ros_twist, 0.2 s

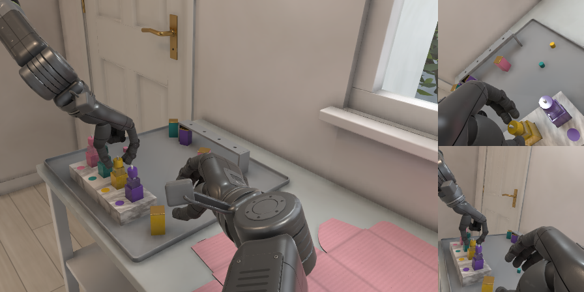R 431 -185 158, -9 71 -70, 66 57 50, 36, tips 15 21 124, 21 72 125, 4 72 125, -12 73 122, -28 75 109. L 459 75 98, 0 0 -100, -100 4 0, 24, tips 15 -27 124, 23 -66 125, 7 -66 125, -10 -40 66, -21 -39 59. Base. Camera 149 -551 472, 62 65 -44, 74 -68 5

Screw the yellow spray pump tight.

right_twist: {linear: {x: 0.000, y: 0.000, z: 0.000}, angular: {x: 0.00, y: 0.00, z: 0.00}}
right_gripper: {position: 0.037}
right_thumb: {thumb_x: 0.000, thumb_y: 0.000, thumb_z: 0.000}
right_index: {index_x: 0.000, index_y: 0.000, index_z: 0.000}
right_middle: {middle_x: 0.000, middle_y: 0.000, middle_z: 0.000}
right_ring: {ring_x: 0.000, ring_y: 0.000, ring_z: 0.000}
right_little: {little_x: 0.000, little_y: 0.000, little_z: 0.000}
left_twist: {linear: {x: 0.002, y: -0.002, z: 0.002}, angular: {x: 0.00, y: 0.00, z: 1.92}}
left_gripper: {position: 0.024}
left_thumb: {thumb_x: 0.000, thumb_y: 0.000, thumb_z: 0.000}
left_index: {index_x: 0.000, index_y: 0.000, index_z: 0.000}
left_middle: {middle_x: 0.000, middle_y: 0.000, middle_z: 0.000}
left_ring: {ring_x: 0.000, ring_y: 0.000, ring_z: 0.000}
left_little: {little_x: 0.000, little_y: 0.000, little_z: 0.000}
cmd_vel: {linear: {x: 0.000, y: 0.000}, angular: {z: 0.00}}
